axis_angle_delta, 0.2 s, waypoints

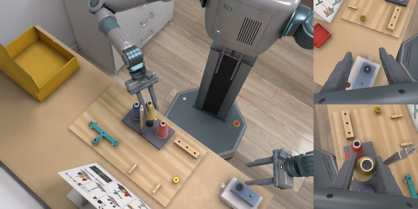R 437 -193 201, 28 48 -83, 87 -50 0, 40. L 519 276 260, 20 -54 -82, -94 -35 0, 58. Camera 969 92 1403, -42 -20 -89, -48 88 2

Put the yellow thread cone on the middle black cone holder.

right position: -0.1 0.1 -6.0; rotation: -0.15 -0.03 -0.99 0.5; gripper: 3.4
left position: 0.0 0.0 0.0; rotation: 0.93 0.29 0.24 0.6
